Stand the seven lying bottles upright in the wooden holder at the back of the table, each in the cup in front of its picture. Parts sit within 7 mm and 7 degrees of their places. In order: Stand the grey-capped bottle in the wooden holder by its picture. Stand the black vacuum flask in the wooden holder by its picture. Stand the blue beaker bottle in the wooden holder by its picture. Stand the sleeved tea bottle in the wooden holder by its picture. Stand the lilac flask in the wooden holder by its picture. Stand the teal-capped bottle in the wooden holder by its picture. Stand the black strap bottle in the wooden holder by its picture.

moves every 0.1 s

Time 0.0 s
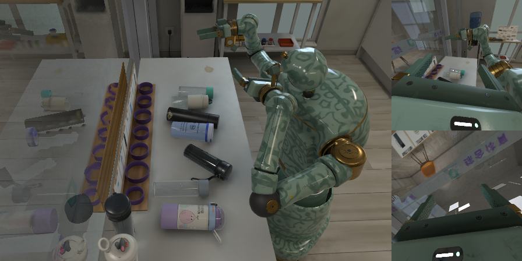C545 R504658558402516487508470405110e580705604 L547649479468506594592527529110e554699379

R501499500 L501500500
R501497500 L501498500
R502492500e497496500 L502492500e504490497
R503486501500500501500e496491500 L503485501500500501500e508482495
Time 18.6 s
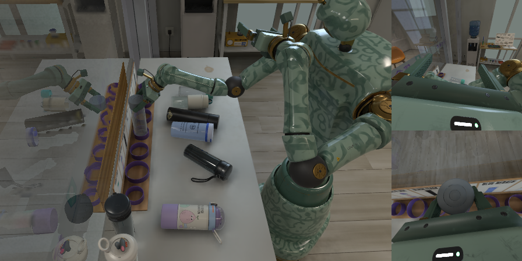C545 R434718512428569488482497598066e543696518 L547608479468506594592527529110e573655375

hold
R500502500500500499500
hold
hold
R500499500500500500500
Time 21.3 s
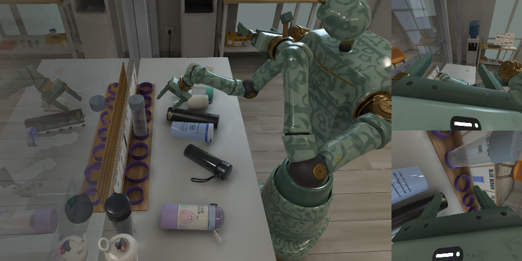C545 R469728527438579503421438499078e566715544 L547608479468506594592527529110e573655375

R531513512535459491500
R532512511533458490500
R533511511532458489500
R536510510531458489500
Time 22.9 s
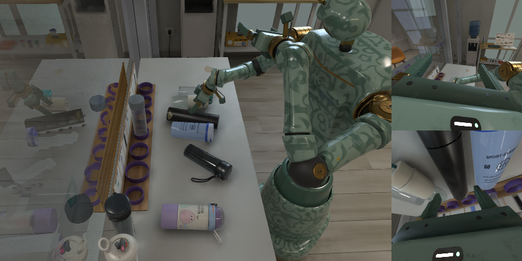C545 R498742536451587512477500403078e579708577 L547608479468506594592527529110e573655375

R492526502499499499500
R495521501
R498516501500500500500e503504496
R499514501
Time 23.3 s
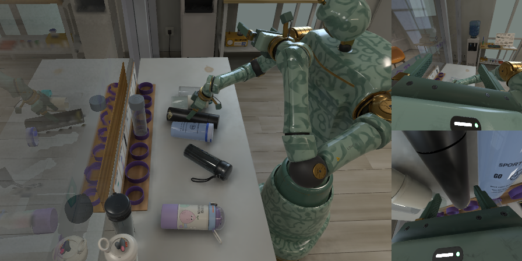C545 R496751537452587511478500403078e579708575 L546608479468506594592527529110e573655375

R500514501
R500514500
R500514500
R501513500
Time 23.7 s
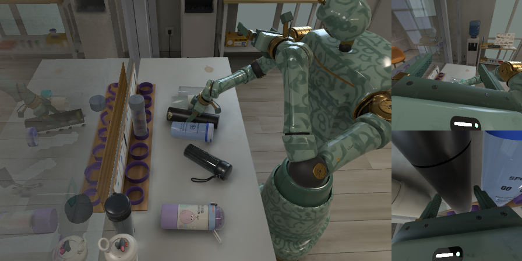C545 R496757537452587511477500403078e580709574 L546608479468506594592527529110e573655375

R501511500
R501507500
hold
hold
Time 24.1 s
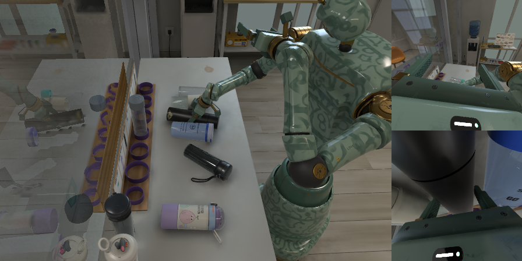C545 R496761537452587511477500403078e580710574 L546608479468506594592527529110e573655375

R500499500500500500460
R500499500500500500460
R500499500500500500460
R500499500500500500490
R500499500500500500490
R500499500500500500490
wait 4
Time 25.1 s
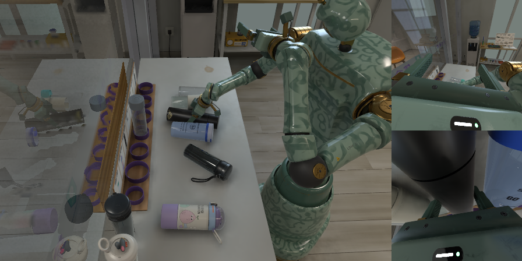C545 R496761537452587511477500403071e580710574 L546608479468506594592527529110e573655375

R501483500
R501464499499501501500
R500447497495508503500e497499499
R499438494491516506500e497505490
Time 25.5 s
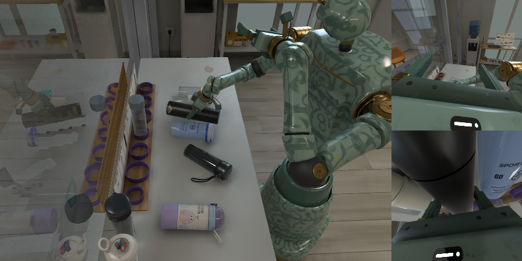C545 R496748537451587510473496404071e579709575 L546608479468506594592527529110e573655375

R499439489485524509500e497512480
R498446485480529512500e497517469
R498454480477533513500
R497459476475534513500
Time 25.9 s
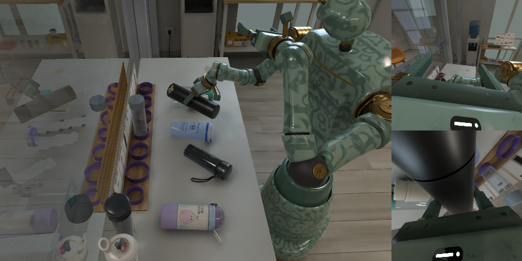C545 R495725531443582509440466427071e578715562 L546608479468506594592527529110e573655375

R496466470473533513500
R494471465472531513500
R492478462471530513500
R489483460470529513500
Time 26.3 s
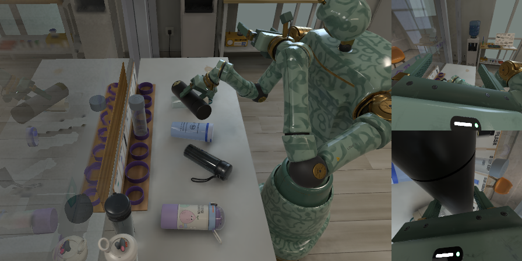C545 R492713517433574507427434482071e577721539 L546608479468506594592527529110e573655375

R486489459468528512500
R482494460467527512500
R478499462466526511500
R474502465466525511500
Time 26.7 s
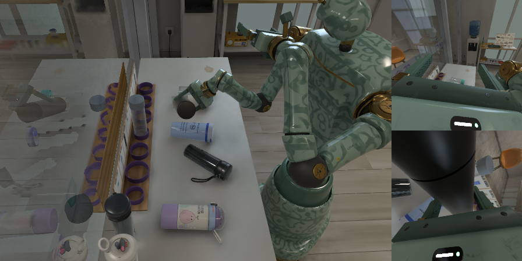C545 R485711500424565503443431545071e578721522 L546608479468506594592527529110e573655375

R470506469464524510500
R467508474464523510500
R463511479463522509500
R459513483464520508500
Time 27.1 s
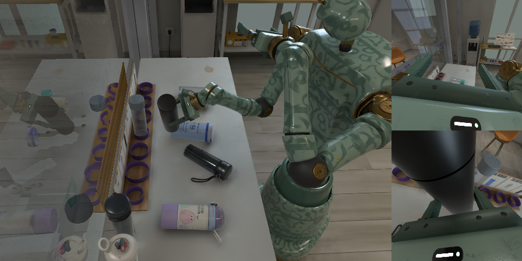C545 R470714488417555499475463589071e576718511 L546608479468506594592527529110e573655375

R451516487468516507500
R446517491475512505500
R451516496485507503500
R462512499493503502500
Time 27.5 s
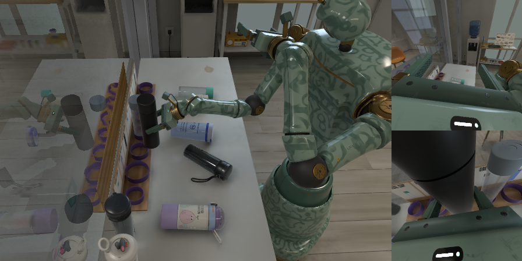C545 R449722483413549496494498600071e564711508 L546608478468506594592527530110e573655375

R479506501498501501500
hold
R500499502
hold
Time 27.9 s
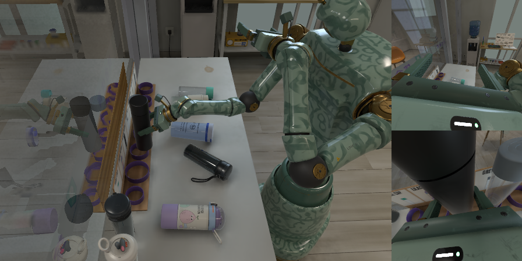C545 R443724483412548496495500600071e560708508 L546608478468506594592527529110e573655375

R499499501
R493500500
R487502500500500500500
R484506500500500499500
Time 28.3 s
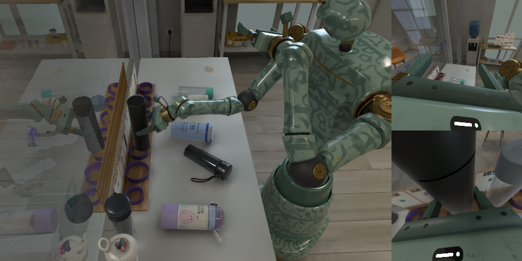C545 R440724483412548496495500600071e557705508 L546608478468506594592527529110e573655375

R486510501
R492511501
R499511500
R501512500
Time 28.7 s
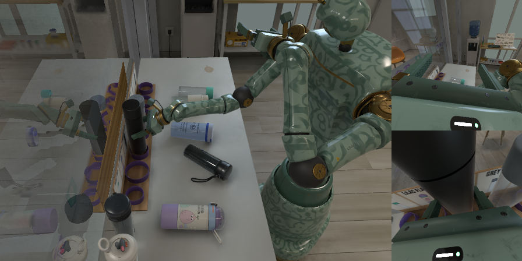C545 R436729483413549496495500600071e552702509 L546608479468506594592527529110e573655375

R501514500
R501513500
R501511500
R502509500
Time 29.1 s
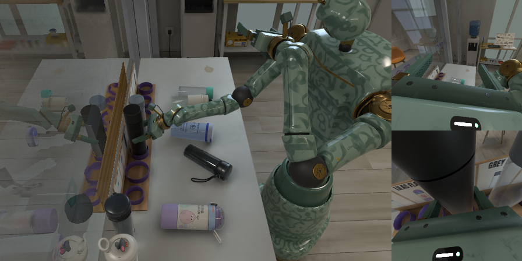C545 R436736483413549496495500600071e552702510 L546608479468506594592527529110e573655375

R501506500
R501503500
hold
hold
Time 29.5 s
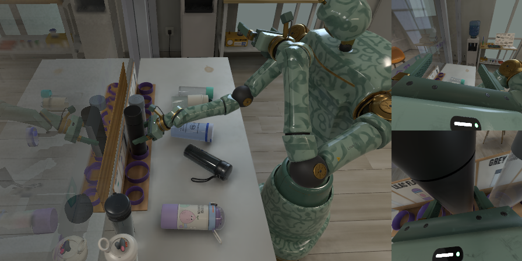C545 R436737483413549496495500600071e552702510 L547608479468506594592527529110e573655375

R500499500500500500500
hold
hold
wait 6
R501499500500500500520
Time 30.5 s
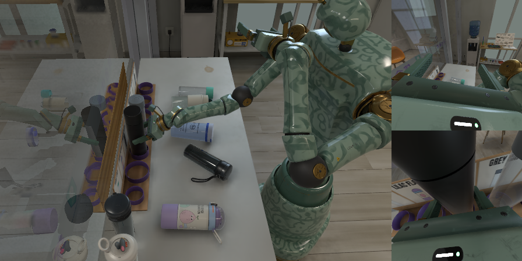C545 R436737483413549496495500600071e552702510 L546608479468506594592527529110e573655375

hold
hold
hold
R500500500
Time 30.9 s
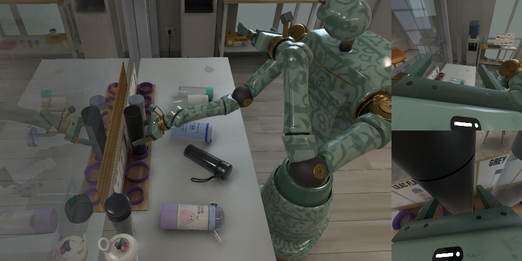C545 R436737483413549496495500600091e552702510 L547608478468506594592527529110e573655375

hold
hold
hold
R516495502
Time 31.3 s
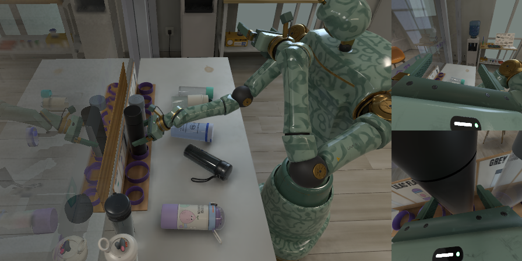C545 R436737483413549496495500600091e552702510 L546608478468506594592527529110e573655375

R534491503503499499500
R548487504514493498500
R554484506526487498500
R551487507536481497500
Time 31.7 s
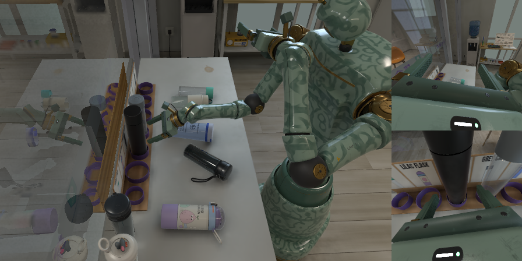C545 R454732485414551497485481597091e568714512 L547608478468506595592527529110e573655375

R544491508542477495520
R539494508545474494500e512511530
R537496508545473493500e508508533
R537498510544472493500
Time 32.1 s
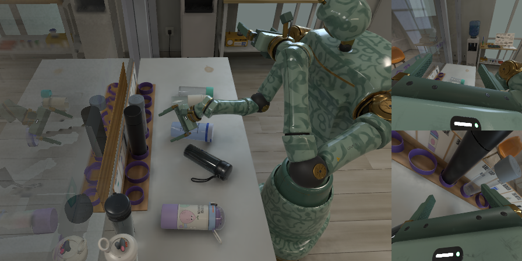C545 R472729488418557501453432556110e575720524 L546608479468506595592527529110e573655375

R536500511544471492500
R536502512543470491500
R536503513543469491500
R536505514542468491500
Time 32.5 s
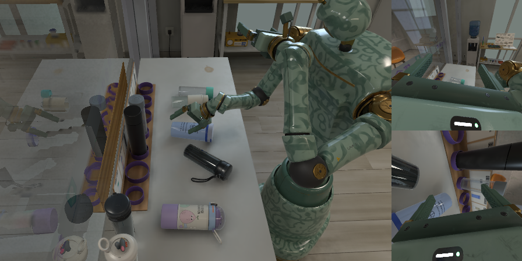C545 R487730493423564505436425483110e578721538 L546608478468506594592527529110e573655375

R535506515541467490500
R535508516540467489500
R535508516539466489500
R539510518537467489500
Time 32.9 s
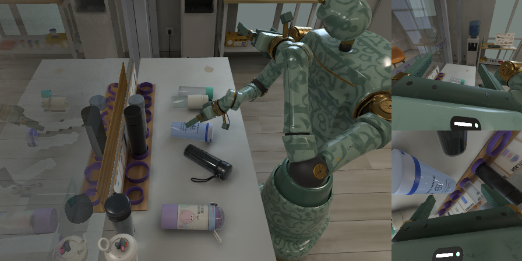C545 R502733500429570508454462420110e578719552 L546608478468506594592527529110e573655375

R544510520534469489500
R543507518523478492500
R537504514513487495500
R522502508
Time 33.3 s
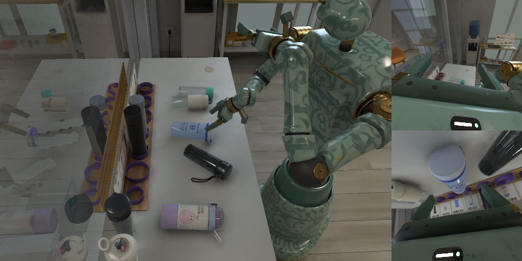C545 R519736507433574511483498402110e583716565 L547608479468506595592527529110e573655375

R508501503502498499500
hold
hold
R495511502
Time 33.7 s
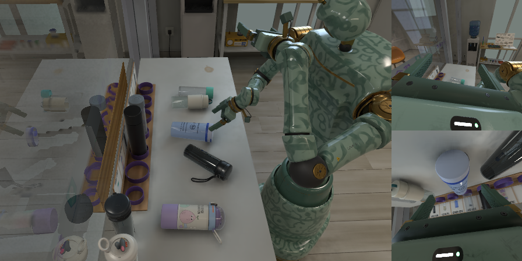C545 R521736508434574511484500401110e584715567 L546608479468506594592527529110e573655375

R490523503
R489534503
R492538503500499500500
R495534502
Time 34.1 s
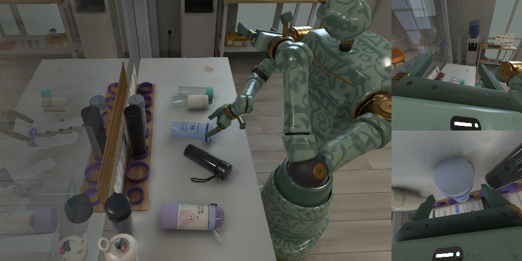C545 R517750509434574511485501401110e582713570 L546608479468506594592527529110e573655375

R498526501
R500520500
R501515500
R501508500
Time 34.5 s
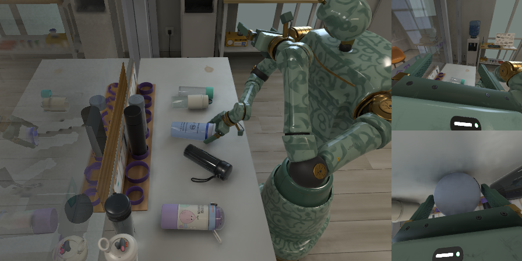C545 R516759509433574511485501401110e581713570 L546608479468506594592527529110e573655375

hold
hold
R500499500500500500460
R500499500500500500460
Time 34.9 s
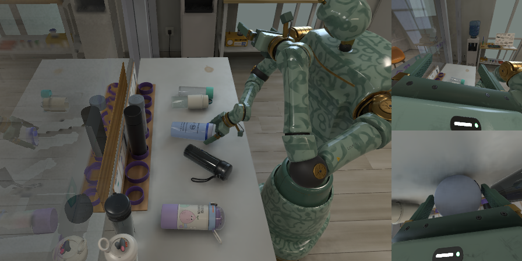C545 R516760509433574510485500401099e582713570 L547608479468506594592527529110e573655375

R500499500500500500460
R500500500500500500490
R500500500500500500490
R501500500500500500490
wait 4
R498485501
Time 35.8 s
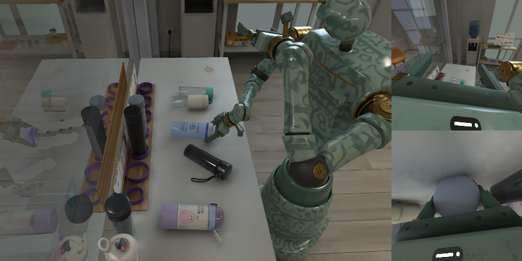C545 R516760509433574511485501401088e582713570 L547608479468506594592527529110e573655375

R494470502498501500500e494496504
R485456506493506502500e492494505
R479450510487513503500
R476452514479520504500
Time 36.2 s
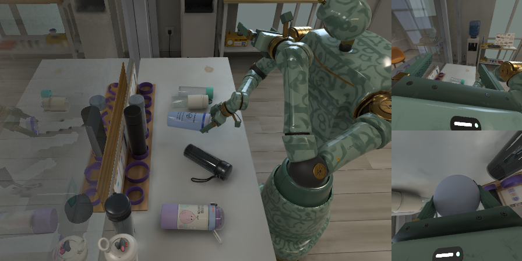C545 R511743512434574509476490403088e579711571 L546608479468506594592527529110e573655375

R476459516474525505500
R477465517471527506500
R479469518469528505500
R479472518469529504500
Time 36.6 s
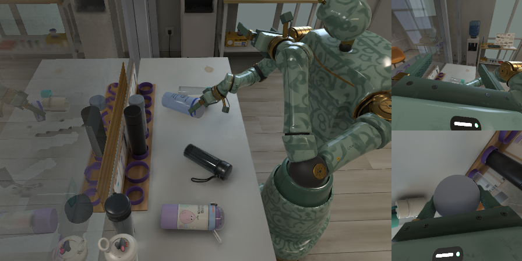C545 R501728519432573503445452432088e581712570 L546608479468506594592527529110e573655375

R478473519469529504500
R477475519469529503500
R477476520469528503500
R476477520469528502500
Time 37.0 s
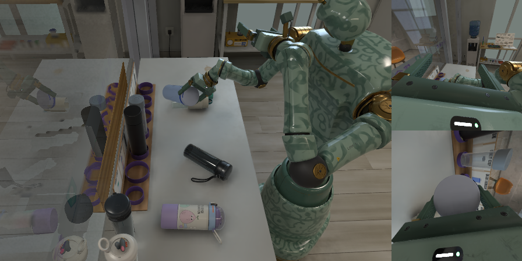C545 R491717527431572499428431489088e580716562 L546608479468506594592527529110e573655375

R474478519469529501500
R472481519469529500500
R470484518469528500500
R469486517469528499500e474495470
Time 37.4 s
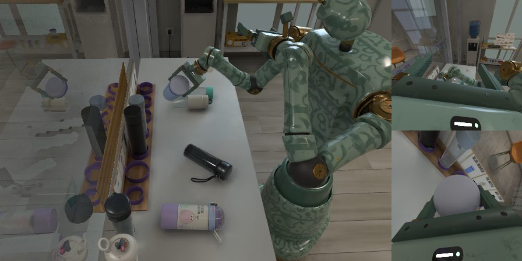C545 R478709535430571494436442550088e571716550 L546608479468506594592527529110e573655375

R467489516469528499500e471491471
R464492513470528498500
R459496512470527497500
R453501510474523498500
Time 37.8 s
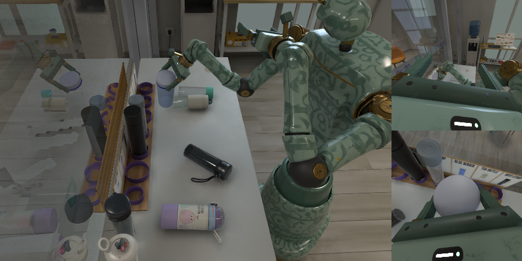C545 R462706541430571490464478591088e558711539 L546608478468506594592527530110e573655375

R448505508479519498500
R452508505488512499500
R462508502496505500500
R480504502
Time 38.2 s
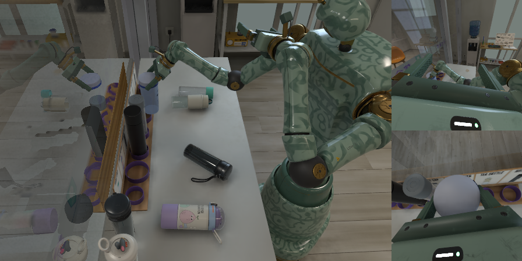C545 R442710542430571487482500598088e546700538 L546608479468506594592527530110e573655375

R494500501501500501500
hold
hold
R496500500500500500500
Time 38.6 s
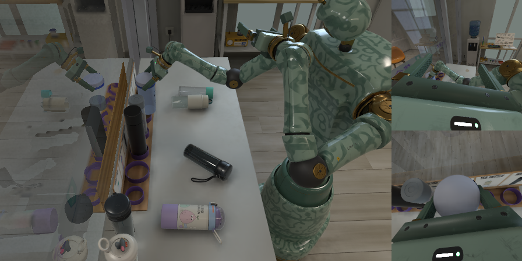C545 R441710542430570488482499598088e545699539 L547608479468506594592527529110e573655375

R490501499
R486501498
R485503498
R487506498
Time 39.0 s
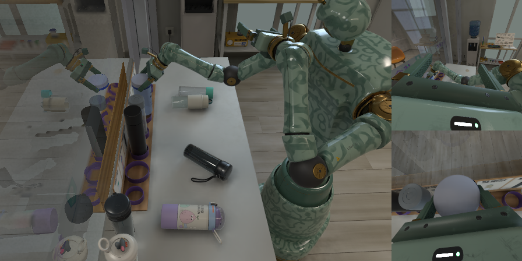C545 R435712542430570488482499598088e542695539 L546608479468506594592527529110e573655375

R490509499
R495510499
R499511500
R501513500
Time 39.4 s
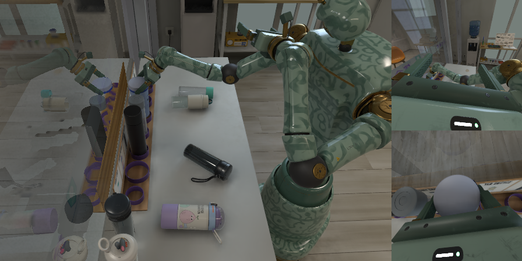C545 R432716541430570488482499598088e541694539 L546608479468506594592527529110e573655375

R501514500
R501513500
R501511500
R501507500
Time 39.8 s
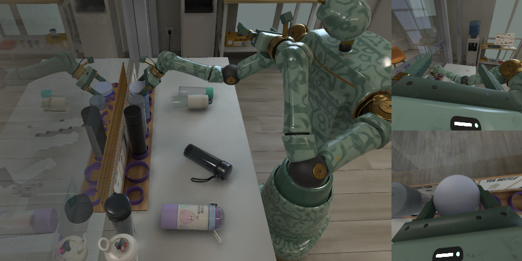C545 R432722541430570488482499598088e542695540 L546608479468506594592527529110e573655375

R501505500
hold
hold
hold
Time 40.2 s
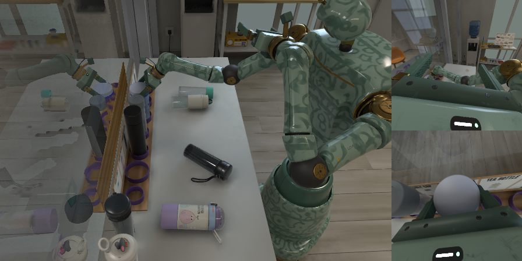C545 R432723541429570488482499598088e542695540 L547608479468506594592527529110e573655375

R500502500500500500520
hold
hold
hold
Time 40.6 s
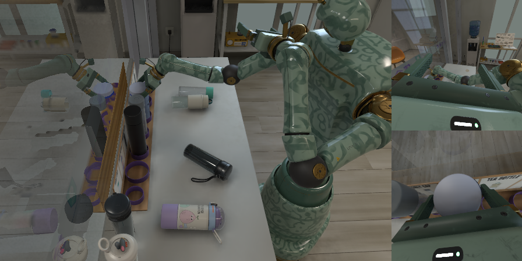C545 R432724541430570488482499598108e542695540 L546608479468506594592527529110e573655375

hold
hold
R501499500
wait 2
R515496504
R531494509502499500500
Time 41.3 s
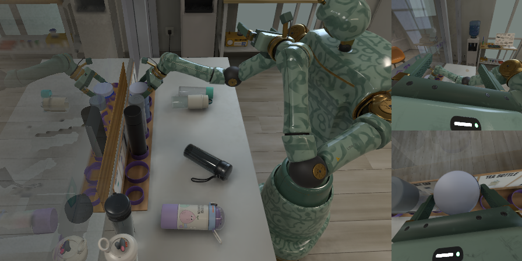C545 R436723542430570488482499598108e544697540 L546609478468506594592527529110e573655375

R544497516511490501500
R549501520522480502500
R545505520530471503500
R538507517535465503474e535513537
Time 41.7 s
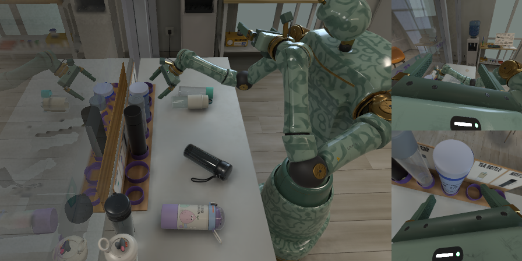C545 R455724550430571490454466582107e559710550 L547608479468506595592527529110e573655375

R533507515537463503500
R531508514537463502500
R531509514538463502500
R531509514537463502500
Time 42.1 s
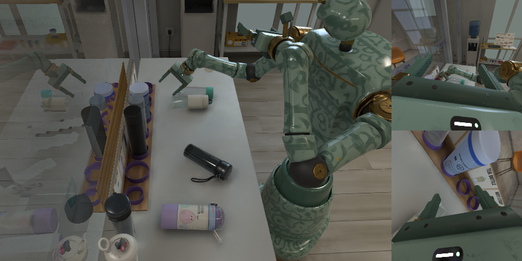C545 R468728556432573492427434519082e572710568 L546608479468506595592527529110e573655375

R531508513536462501500e529486541
R530508513536462501500
R531509512536462501500
R531508511535462500500
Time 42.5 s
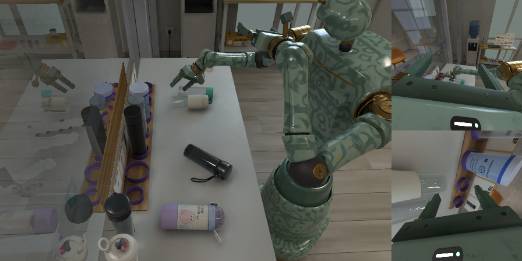C545 R481732562434575494440442445082e584702585 L546608479468506595592527529110e573655375

R532507510535462499500e524471533
R533507509535462499500e523470529
R537507509534462499500e526467527
R541506509531465499500
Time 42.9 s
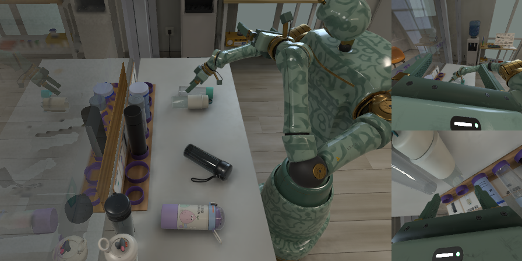C545 R496735566436577497485483403082e595689598 L546608479468506595592527529110e573655375

R541504507522475499500
R537503504512486500500
R522501502505494500500
R508500502
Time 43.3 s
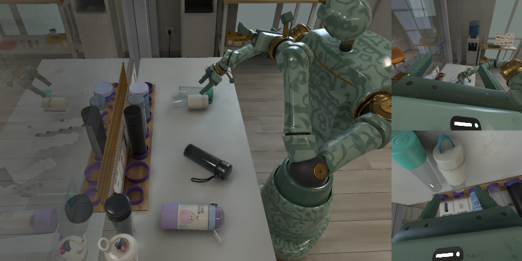C545 R509735568437577497504500400082e607682603 L547608479468506594592527529110e573655375

hold
hold
hold
hold
R495510500
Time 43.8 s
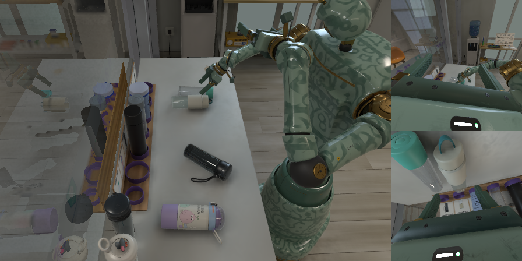C545 R509736568437578497504499400082e607682603 L547608479468506594592527529110e573655375

R491521500e491512494
R489527500500501500500e490516492
R491528500e492517491
R494523500
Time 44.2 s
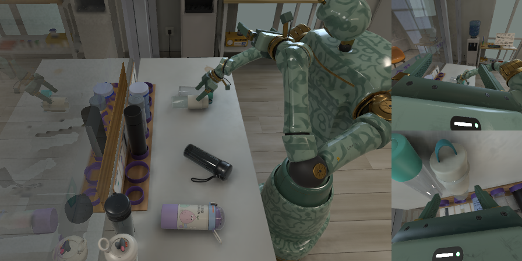C545 R504748568437578498503500400082e603688600 L546608479468506594592527529110e573655375

R497517500
R499514500
R500513500
R500512500
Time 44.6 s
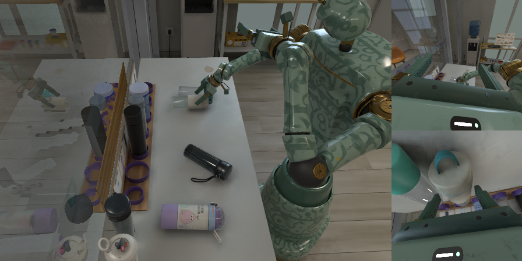C545 R504754568437578498503500400082e602691598 L547608479468506594592527529110e573655375

R500512500
R500512500
R500512500
R500511500
